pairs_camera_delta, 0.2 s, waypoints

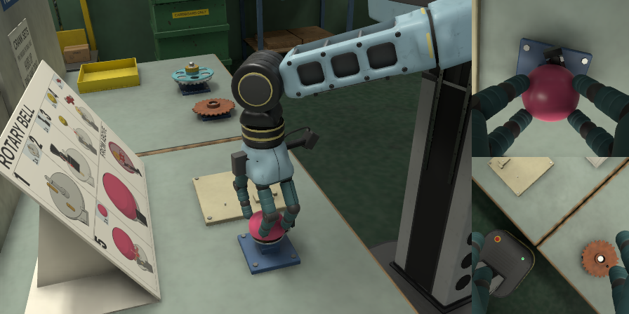R 37 -367 954, -15 98 11, -88 -18 45, 112, tips 19 -66 131, 19 66 131, -19 66 131, -19 -66 131. L 47 92 671, 6 87 49, 44 41 -80, 36, tips 19 26 130, 19 -26 131, -19 -25 131, -19 25 131. Base. Camera 480, -6 -87 -48

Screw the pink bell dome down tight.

R: position x=+0 y=+0 z=+0 | L: position x=+0 y=+0 z=+0 rotation rx=+1.0 ry=+13.4 rz=+7.3 grip=-15 thumb thumb_x=+0 thumb_y=-6 thumb_z=-2 index index_x=+0 index_y=+11 index_z=-3 middle middle_x=+0 middle_y=+10 middle_z=-3 ring ring_x=+0 ring_y=-10 ring_z=-3 | base forward=+0 left=+0 turn_left=+0.0
